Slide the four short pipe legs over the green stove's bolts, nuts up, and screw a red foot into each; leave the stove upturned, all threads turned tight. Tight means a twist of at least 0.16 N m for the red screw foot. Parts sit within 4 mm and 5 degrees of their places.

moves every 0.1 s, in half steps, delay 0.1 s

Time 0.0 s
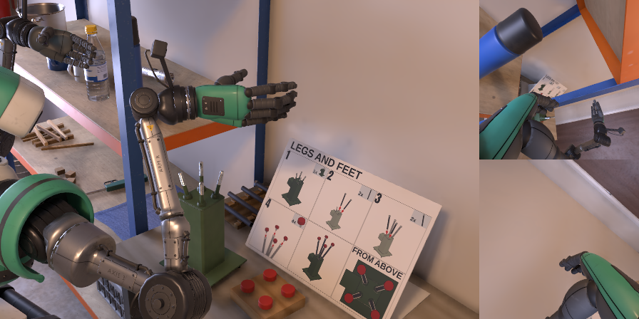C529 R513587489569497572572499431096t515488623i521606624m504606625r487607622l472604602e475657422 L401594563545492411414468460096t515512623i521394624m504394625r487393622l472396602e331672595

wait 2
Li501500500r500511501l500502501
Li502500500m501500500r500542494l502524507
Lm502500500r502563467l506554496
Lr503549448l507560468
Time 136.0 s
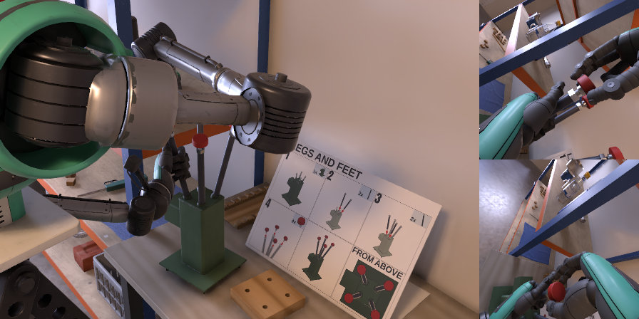C529 R462621515522598499463509592035t515521625i524571626m506571625r491540564l478540558e511574425 L479639521582478553552490415000t564402578i523456557m505455554r487456554l472458562e376626460

R502496501478390502500r499500502
R500498500476388501500
R498498499475384503500r500500501e451486569
R498498499473382502500
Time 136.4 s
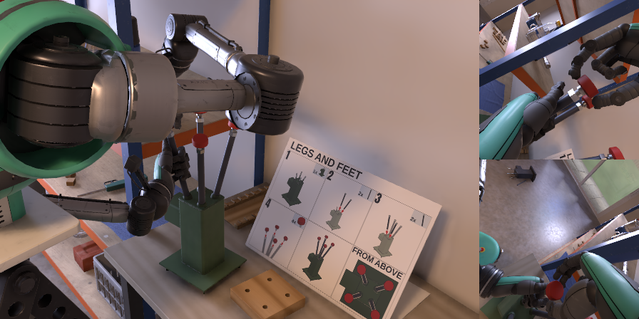C529 R462621515521598500406520528035t515521625i524571626m506571625r490540566l479539559e506569434 L479639521582478553552490415000t564402578i523456557m505455554r487456554l472458562e376626460

R500496500474380500500t500505500i500496500m500497501
R499500497474380500500t500506500i500495500m500496501
R497498497477392499500t500502500i500498500m500498500e398474575
R498496495486438498500t501511497i499494498m500496498r500500499l500500499
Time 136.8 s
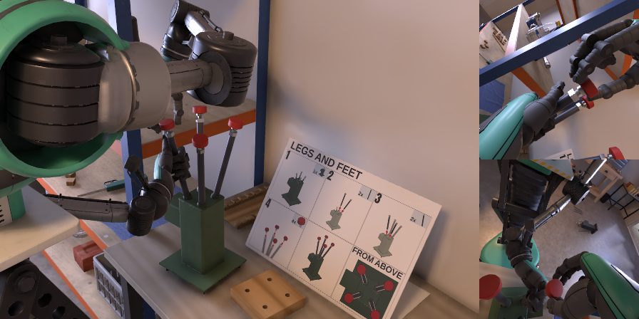C529 R462621515520598501412518457028t515525625i524569626m506568626r490540566l479539559e493566447 L479639521582478553552490415000t564402578i523456557m505455554r487456554l472458562e376626460

R500496494497494497500t501518495i499491498m500493497r500500497l500500497
R505500493509552499500t501519494i499491497m500493497l501500497
R504500495520592499500t502521494i499489497m499494498r500500497
R502498494525614502500t504519494r500500497l501501498e601518416
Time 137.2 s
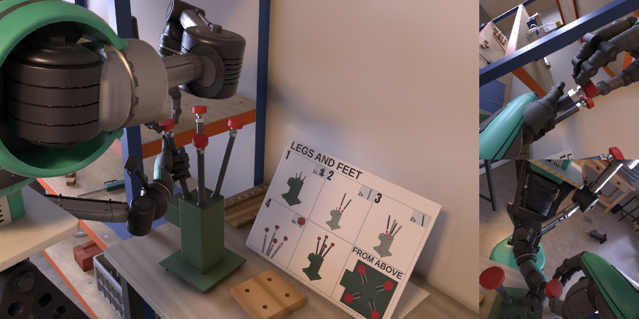C529 R462621515521598500407520470023t512528624i524568625m506565624r490540563l479539557e495566446 L479639521582478553553490416000t564402578i523456557m505455553r487456554l472458562e376626460

R500498496525618502500l500500498
R500498496525618502500t506516495i498491498m500496499r500500497l500500498
R497498497525618502500t506514496i498492498m500497499l500500498
R495500496526616504500t506513496m500498499r500501497l500501498e541518437
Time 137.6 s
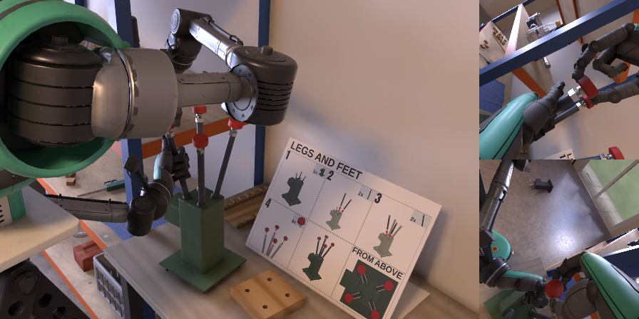C529 R463621515522598499415519550023t513528624i524568625m506564624r491540559l479539554e510567430 L479639521582478553552490415000t564402578i523456557m505455553r487456554l472458562e376626460

R495500496526612504500t506512497i499493498m500499499l500501498e519542454
R494500498527614502500
R494500498526616500500t506516496i499493499m501498500r499501499l500501499
R494500500526618500500t506519495i499491498m500497499l500501499
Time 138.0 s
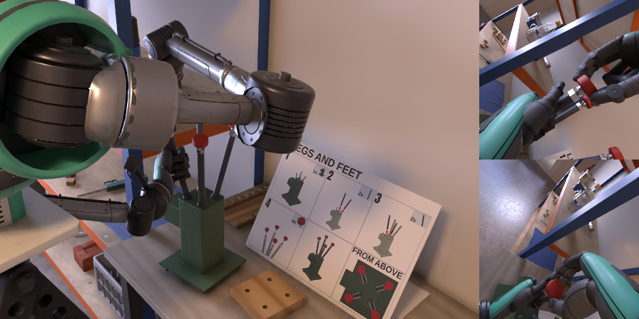C529 R463621514521598499476506597023t513527624i524567625m506564624r490541557l479541552e512574424 L479639521582478553552490415000t563402578i523456557m505455553r487456554l472458562e376626460

R493500501528618500500t505515496i499493498m500497499
R493500501528618500500t502505499i500497499m500499499r501500500 Ll500500498
R493500501526610500500t501499500i500501500m500501500l500499501
R494498500517574500500t501498500m500501500
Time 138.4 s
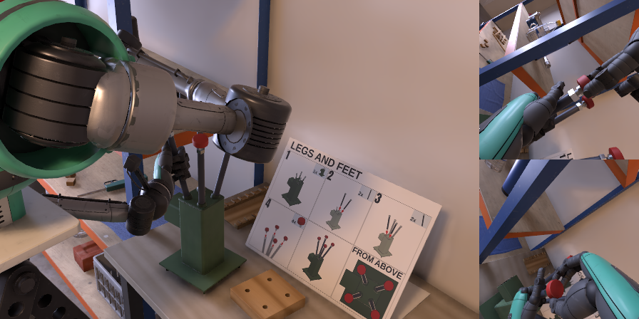C529 R463621514520598500544491589024t511527624i524567625m506565624r490541557l478541551e505581430 L479639521582478553552489415000t563402577i523456557m505455553r487456554l472459561e376626461

Rt502498500i500502500m500502500
Rt501498500i500503500m500502500
Rt501498500i500502500
hold
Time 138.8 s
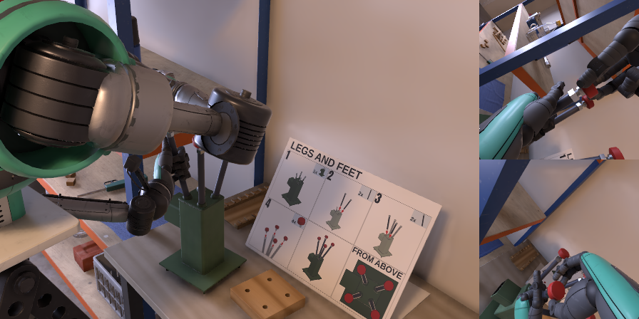C529 R462621514520598500563487577030t513524624i524570625m506568624r491541557l478540552e498584435 L479639521582478553552490415000t563402577i523456557m505455553r487456554l472459561e376626460

Rr500499502l501500501
R500498500498494499500t501499500i500501500m500502500r500498503l501499504
R500500500490456498500m501503501r499499505l500499503e532480479
R501500498481412499500t501499500
R504498495477388499500l500500502
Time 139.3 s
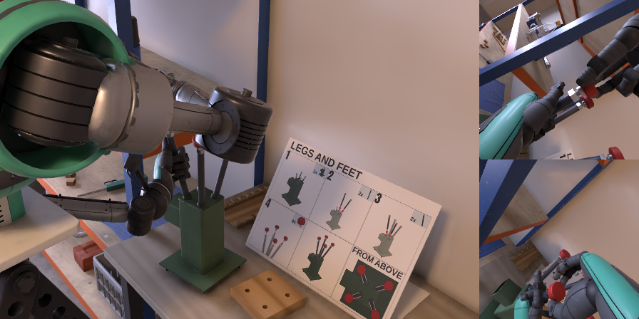C529 R462621515521598500547490588033t514522624i524571625m506571625r490540561l478539555e504581431 L479639521582478553552490415000t563402578i523456557m505455553r487456554l472459561e376626460

R504498495476382501500r500500502
R501496498476382501500t501500500m500501500r500500502e541460463
R500498500476384501500r500500502l500500502
R502496501478386502500r500500502
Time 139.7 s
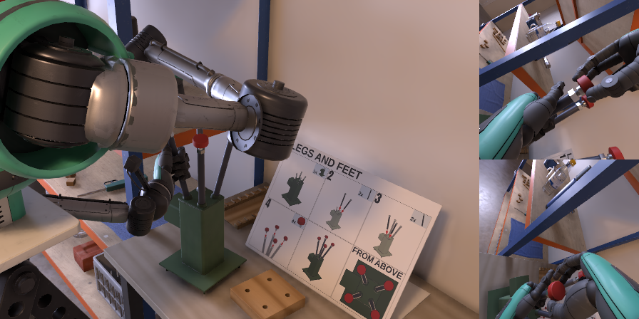C529 R462621514522598499479505598034t514522624i524571625m507571625r490540564l478539557e511575425 L479639521582478553552490415000t563402577i523456557m505455553r487456554l472459561e376626460

R502498501477388504500r500500502
R502498501475386503500l501500501
R500498500476384501500
R500498500476382501500
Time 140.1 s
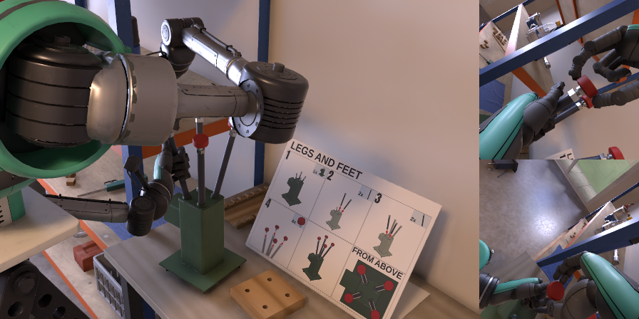C529 R462621514521598500412519543034t515522624i524571625m506572625r490540566l479539559e507571432 L479639521582478553552490415000t563402577i523456557m505455553r487456554l472459561e376626460

R498498499474380500500i500499500m500499500
R497498497472380500500t500504500i500496500m500496500e407466592
R497498497474384500500m500496500e398456586
R501496498483424500500i500496500m500496500
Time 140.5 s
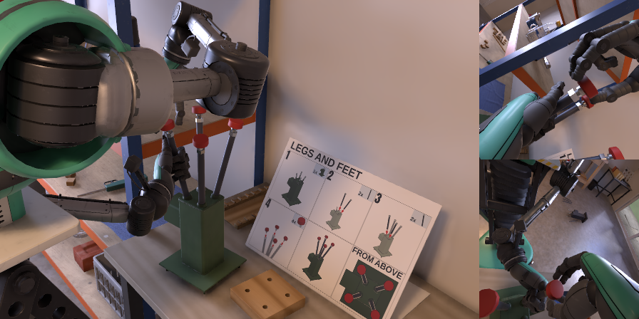C529 R462621514520598501410519462030t515524624i524569625m506570625r490540566l479539559e490565449 L479639521582478553552490415000t563402577i523456557m505455553r487456554l472459561e376626460

R499498497494476500500t500503500i499499500m500499500
R501500496507536499500t502520495i498491498m499492497r500501498l500500498
R503500497518582499500t503529490i498486496m499488495r500500497
R503500497523610501500r500500497l501500497e599512421
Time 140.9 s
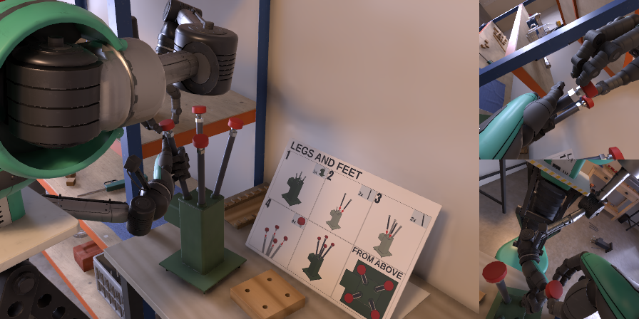C529 R462621515520598501416518449025t515526624i523567625m506565624r490540566l479539559e489564450 L479639521582478553552490416000t563402578i523457557m505455553r487456554l472459561e376626460

R500500496525618502500t505529489i498483495m500489496r500500497
R500500496525618502500t505528490r500500497l501500498e578514415
R497500497525618502500t505525491i498486496m500491497r500500497l500500498
R497500497525616503500t506520494i498490497m500494498r500500497l500500498e541524435
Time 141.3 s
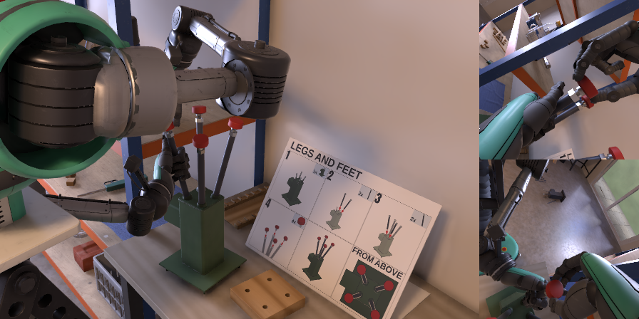C529 R462621515522598500408520535022t512528624i524566625m506563624r490540561l479539555e509567431 L479639521582478553552490415000t563402577i523457556m505455553r487456554l472459561e376626460

R497500497526612504500t506514496i498493498m500497499r500500497l500500498e523538449
R496500499525612502500t506509498i499496499m500499500r500501497l500501498
R494500498525612502500t505506499i499497500m500501501l500501498
R494502498526612500500t505505500i499498500m500502501r499502499l500501499
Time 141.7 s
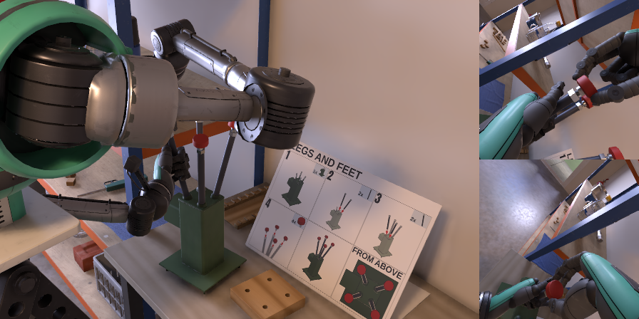C529 R463621514521598499460509591024t513526624i524566625m506564624r490541558l479540552e512573424 L479639521582478553552490415000t563402577i523457557m505455553r487456554l472459561e376626460

R494502500526614500500t505505499i499497499m500501500l500501500
R494502500526618500500t502503500i500498500r500500501l500500501
R496500500526618500500t500501500i501500500m500499500r501499500l500499500
R496500500520590499500t500499500i501501500
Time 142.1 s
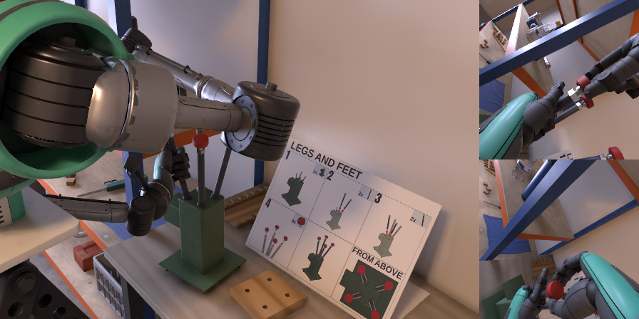C529 R462621514520598500527495596026t513525624i523567625m506566625r490542557l478541552e506579429 L479639521582478553552490415000t563402577i523457557m505455553r487456554l472459561e376626460

R497500501512546498500i500502500m500500499
Rt501498499i500503500m500501499
Rt501497499i500504500m500502499
R500498496500502500500m500502500
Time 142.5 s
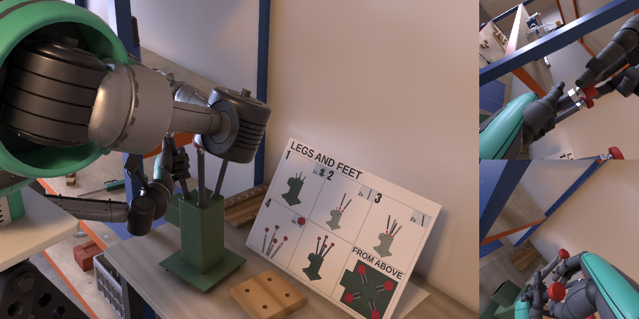C529 R462621515520598501563486577029t513523624i524568625m506567624r491541557l478540552e498584435 L479639521582478553552490415000t563402578i523457557m505455553r487456554l472459561e376626460

R499498497m500502500r500500502l501500501
Rt501500501m500502501r500498503
R500500500498490499500m500502501r499499505l500499505
R503500499489450500500m500502501l500499504e539478473
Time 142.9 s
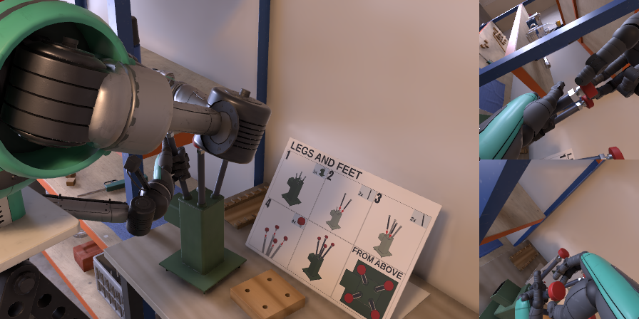C529 R462621514520598500563487576035t514521624i524571625m506570625r491539560l479540553e498584435 L479639521582478553552490415000t563402578i523457557m505455553r487456554l472459561e376626460

R503498499480408501500t501501500
R503498497477386499500r500500502l500500502
R501498496477382499500r500500502
R501498498476384501500r500500502l500500502
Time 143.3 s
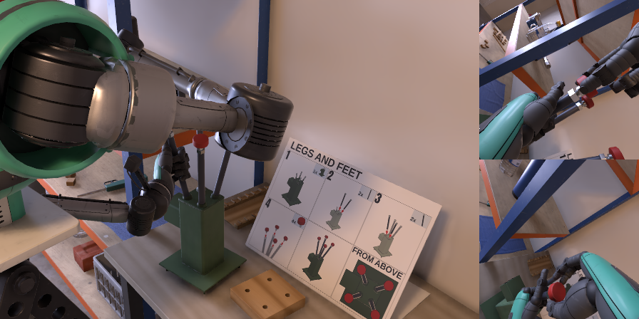C529 R462621514521598500507499600034t515522624i524571625m506572625r490539564l478539557e509577426 L479639521582478553552490415000t563402577i523457557m505455553r487456554l472459561e376626460

R502496501476386501500
R502496501478388502500r500501501l501500501e510456506
R503496499478390502500r500501501
R502496501478388502500
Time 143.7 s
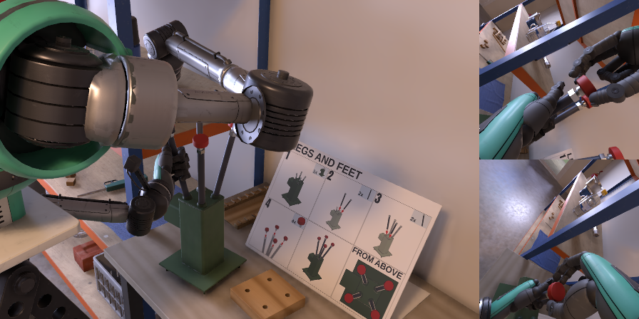C529 R462621514522598500435514575034t515522624i524571625m506572625r490540565l479539559e512569426 L479639521582478553552490415000t563402577i523457557m505455553r487456554l472459561e376626460

R500498500475384503500
R500498500474382500500e440480579
R498498499474382500500t500502500i500498500m500498500
R498498499474382500500t500505500i500495500m500495500
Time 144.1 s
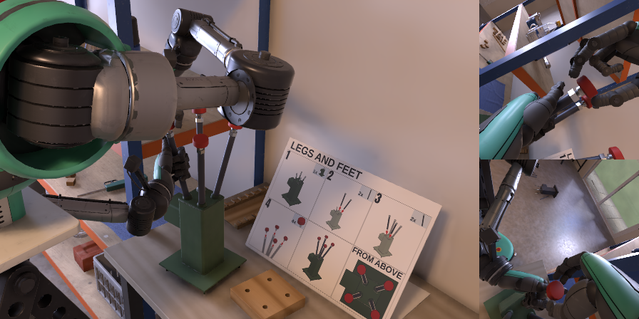C529 R462621514521598500403521513034t515522624i524571625m506572625r490540566l479539559e505568436 L479639521582478553552490415000t563402577i523457557m505455553r487456554l472459561e376626460

R499498497474384500500
R499498497483422500500t501507499i499496499m500496499
R499498497494474498500t502519494i498491497m500492496r500500498l500501498
R501500496507536499500t502530489i498486496m500488495r500500497l500500497e535502477
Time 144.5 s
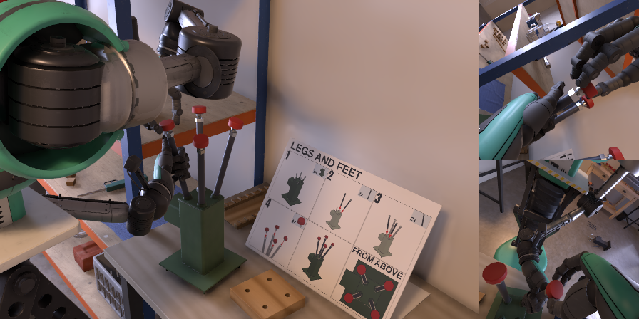C529 R462621515519598501420516442026t516525624i524567625m506566625r490540566l479539559e487565451 L479639521582478553552489415000t563402578i523457557m505455553r487456554l472459561e376626460

R501498496518582499500t501527490i498488496m500491496r500500497l501500497
R501498496523610501500t502527491i498486496m500490497r500500497l501500498
R499498497525616502500t503524492i498487497m500491497r500500497l501501498e591514414
R499498497525616502500t503521493i499490497m500492497r500500497l500500498
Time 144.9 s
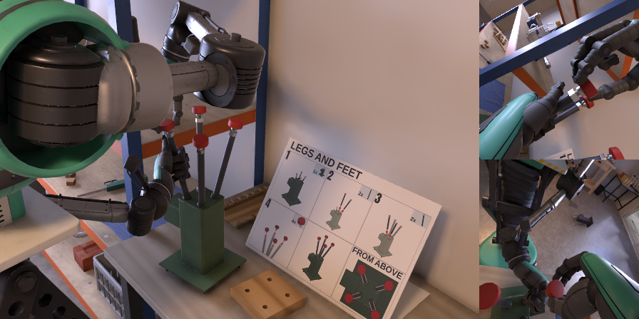C529 R462621514521598501402521495023t514527624i524566625m506565624r490540562l479539556e503567438 L479639521582478553552490415000t563402577i523457557m505455553r487456554l472459561e376626460

R499498497525616502500t503517495i499493498m499495498r500500497l500500498
R497500497525614503500t503512497i499495499m499497499l500500498e546508434
R497500497525612503500t503508498i499497499m500499500r500501497l500501498e522540451
R496500499525612502500t503506499i499498500m501500500
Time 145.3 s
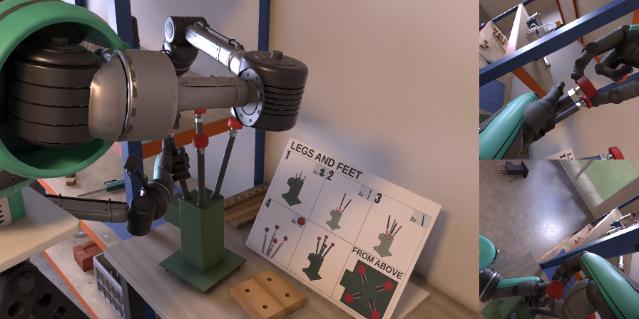C529 R462621514521598500423517562024t513527624i524566625m506565624r490540559l479540553e511568427 L479639521582478553552490415000t563402577i523457556m505455553r487456554l472459561e376626460

R498500499526616500500r499502499l500501500e490544492
R498500499526616500500t504511498i500496499m500497499l500501500
R496500500526616500500t504512498
R497500501524618499500t502505499i500498499m500498499
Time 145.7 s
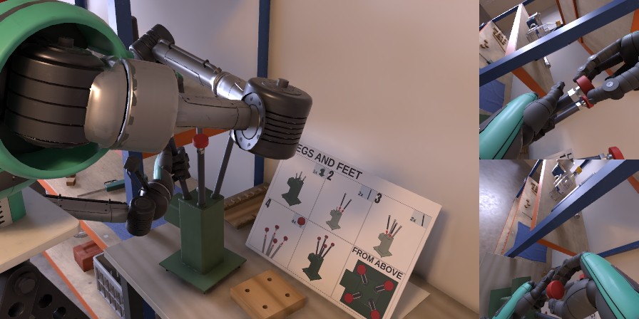C529 R462621514519598500500500600024t513526624i524566625m506566625r490542557l478541552e509578426 L479639521582478553552490415000t563402577i523457556m505455553r487456553l472459561e376626460

R497500501524616499500t500499500i499501500m500501500r501499500l500499500
R496500500518586499500t501498500e442524552
R496498499508544497500t501498500i500502500m500502500
Rt501498500i500503500m500502500
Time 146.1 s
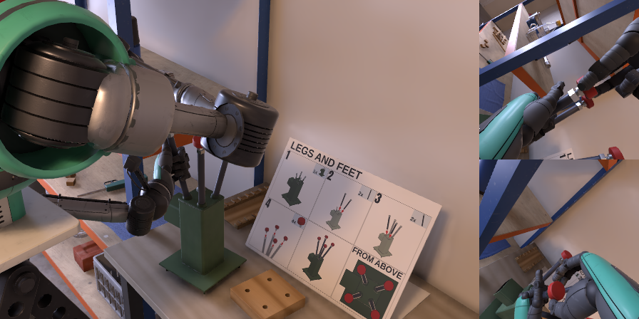C529 R462621514519598501562487578028t513524624i523567625m506568625r491541557l478540552e499584435 L479639521582478553552489415000t563402578i523457557m505455553r487456554l472459561e376626460

R503500497t500497500i500504500m500502500
hold
Rt501498500r500499502l500500502
R501498498500498500500t502500500m500501500
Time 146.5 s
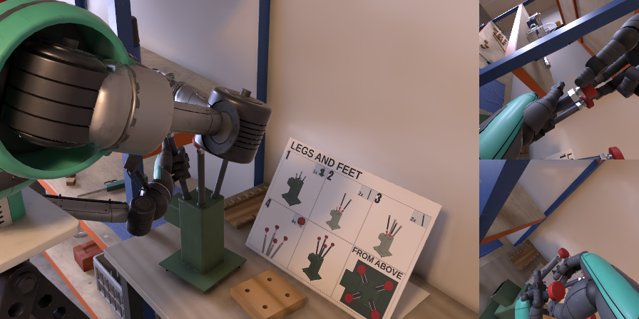C529 R462621514520598500563487576034t513522624i523571625m506570625r491541557l478540552e498584435 L479639521582478553552490415000t563402577i523457557m505455553r487456553l472459561e376626460

R501500498494466500500m500501500r499499506l501499505
R501500498483424500500r499500504
R503500497477392499500m500501500r500499503l500500503
R503496497477382499500r500500502l500500502e558458446
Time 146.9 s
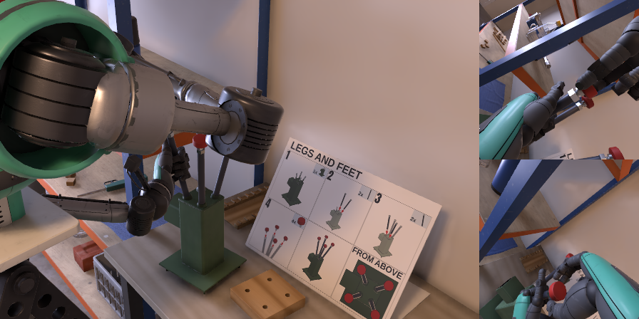C529 R462622514521598500535493593034t515522624i523571625m506571625r490540563l479539557e503582432 L479639521582478553552490415000t563402577i523457557m505455553r487456553l472459561e376626460

R503496499477382499500r500500502
R503496499476384501500
R502498501476386501500r500501502l500500501
R502498501478388502500
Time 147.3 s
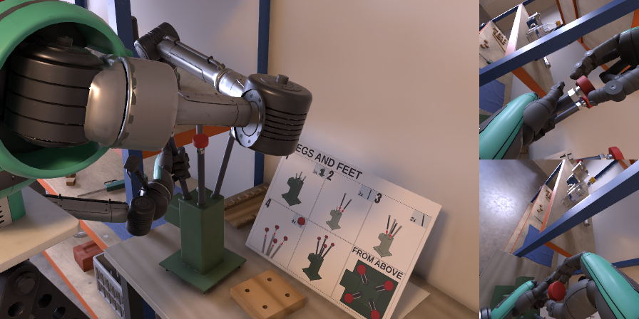C529 R462621514522598499448512585035t515522624i523571625m506572625r490540565l478539559e512573424 L479639521582478553552490415000t563402577i523457557m505455553r487456553l472459561e376626460

R502498501478386502500
R503498499476384501500
R500498500474382500500
R498498499474380500500
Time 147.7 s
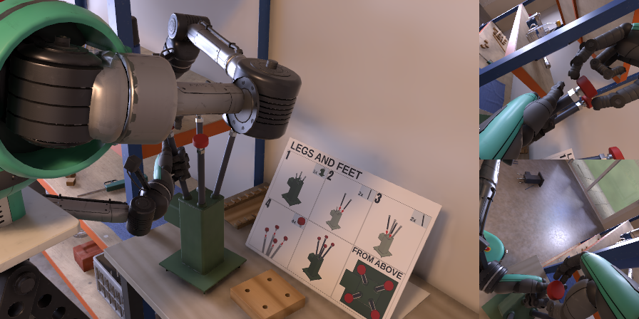C529 R462622514522598501404521520035t515522624i523571625m506572625r490541566l478539559e505571434 L479639521582478553552490415000t563402577i523457557m505455553r487456553l472459561e376626460

R498498499474380500500t500505500i500496500m500496500
R499498497472380500500e399456591
R499496497478408500500i500496500m500496500
R499496497489458500500t500505499i500499500m500499500r500500499
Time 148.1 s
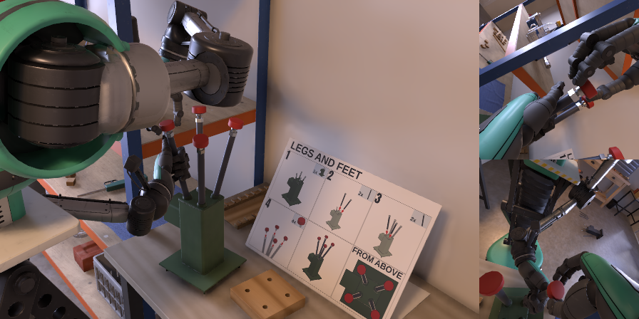C529 R462621514520598501418517445028t515525624i523568625m506568625r490541566l478539559e488564451 L479639521582478553552490415000t563402577i523457557m505455553r487456553l472459561e376626460

R501498496503518499500t502520494i499492498m500493497r500500498l501500498
R503500497515570500500t503534486i498485495m499486494r500500497e568508454
R501498496523602501500t504535485i498484494m499486494r500500497l501500497
R500498496525616502500t505533487i498483495r500500497
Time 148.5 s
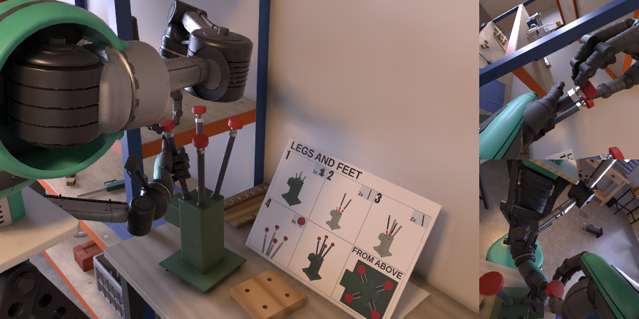C529 R462621514521598500407520469023t514528623i523567625m506565624r490540564l479539558e492565448 L479639521582478553553490416000t563402577i523457556m505455553r487456553l472459561e376626460

R499498497525618503500t505531488m500487495r500500497l500500498
R498498499527618502500t505527490i498487496m500489496r500500497l500500498
R496500499527616502500t504522493i498490497m500493498r500500497l500501498e547514431
R497500497525612502500t504515496i499493498m500496499r500501497l500501498e527536444
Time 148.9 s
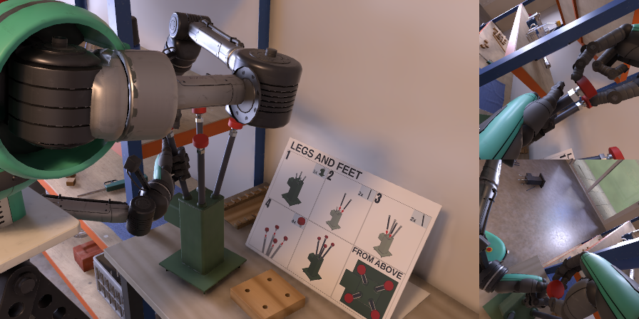C529 R463621514522598500420518557023t514528624i523566625m506565624r490540560l479540554e511568428 L479639521582478553552490415000t563402577i523457556m505455553r487456553l472459561e376626460

R497500497525610503500t503509498i499496499m500499500r500501497l500501498
R496500499525612502500t504507499i500498500m501500500l500501498
R496500499526612500500t504505499r499501499
R496500500526614500500t504508498i499496499m500498499
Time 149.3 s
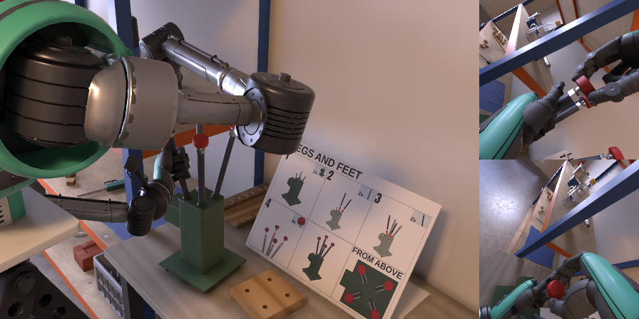C529 R463621514520598500482504598025t514526624i524567625m506566624r490541557l478541552e511575424 L479639521582478553552490415000t563402577i523457556m505455553r487456553l472459561e376626460

R496500500526616500500t502506499i499497499m500498500r500501500
R496500500526618500500t500501500i500499500m500499500r501500500
R496500500522602498500t500499500i500501500m500501500
R497498501513560499500t501499500i500502500m500502500r500499500
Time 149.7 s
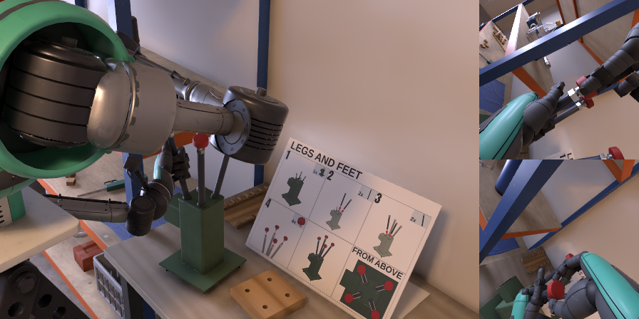C529 R462621514520598501555488582027t512525624i524567625m506567625r491542557l478541552e501583433 L479639521582478553552490415000t563402578i523457556m505455553r487456553l472459561e376626460

Rt501498500i500503500m500502500
Rt501497500i500503500m500502500
R501500496
R501500498498498499500t501498500r500500502l500499501
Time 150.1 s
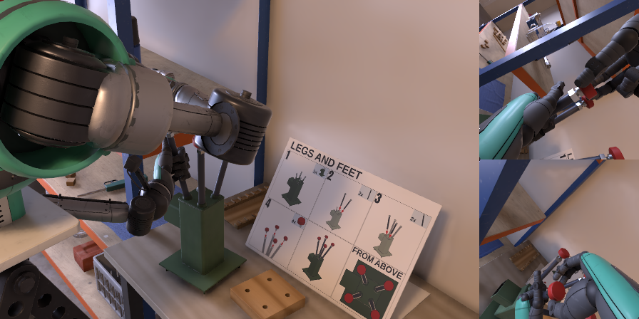C529 R462621514520598501563487577033t514522624i524571625m506570625r490541557l478541552e498584435 L479639521582478553552490415000t563402577i523457556m505455553r487456553l472459561e376626460

R501500498492464499500i500501500m500501500r500499504l501498503
R500498500483420500500m500501500l501498505e553470459
R503498497477390499500t501500500m500501500r500500506
R501498496477382499500l500500503
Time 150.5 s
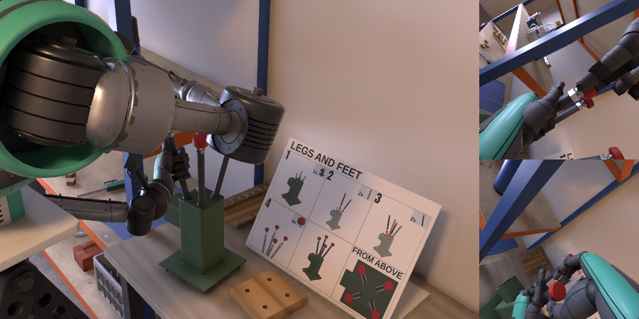C529 R462622514521598499523496597035t514522624i523572625m506571625r491540562l479539556e506580429 L479639521582478553552490415000t563402577i523457556m505455553r487456553l472459561e376626460

R501498496476382501500l500500503
R501498498476384501500r500500502l500500502
R502496501478388502500e514456502
R502498501478390502500l500500501
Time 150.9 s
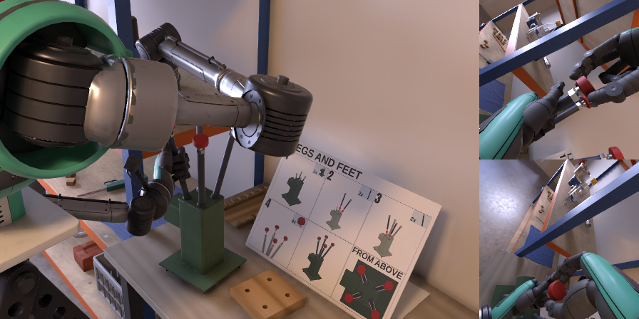C529 R462622514522598500455510589035t515522624i523572625m506571625r491540566l479539559e512574424 L479639521582478553552490415000t563402577i523457556m505455553r487456553l472459561e376626460

R502498501478390502500
R500498500476386501500
R500498500474382500500e444484574
R498498499474382500500
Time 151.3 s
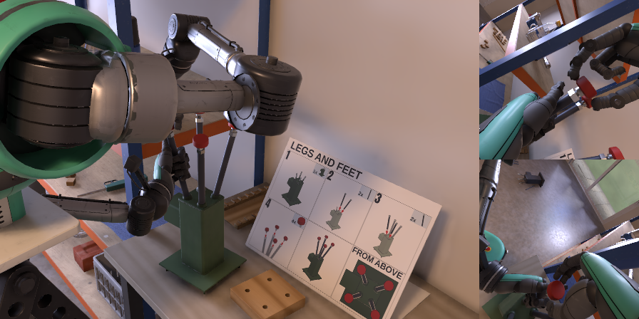C529 R462622514522598500404521520035t515522624i524572625m506571625r491540566l479539560e506569435 L479639521582478553552490415000t563402577i523457556m505455553r487456553l472459561e376626460

R498498499474382500500t500505500i500496500m500496500
R499500497474382500500e398474588
R499498497478408500500i500496500m500496500
R499496497489458500500t500504499i500499500m500499500
